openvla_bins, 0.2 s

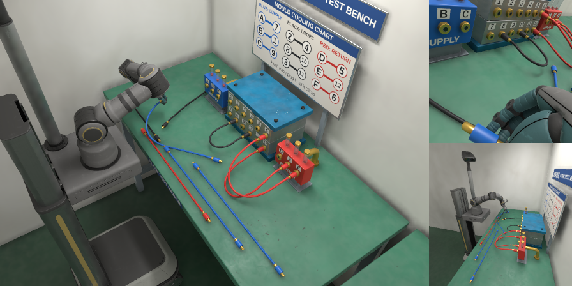R -241 -196 1713, 14 37 92, 80 50 -32, 11, tips 15 27 104, 20 52 105, 5 50 104. Base. Camera 1190, 0 -69 -72

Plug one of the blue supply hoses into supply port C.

167 127 125 131 142 146 0 128 128 128 128 128 128 128 128 128 128 128 128
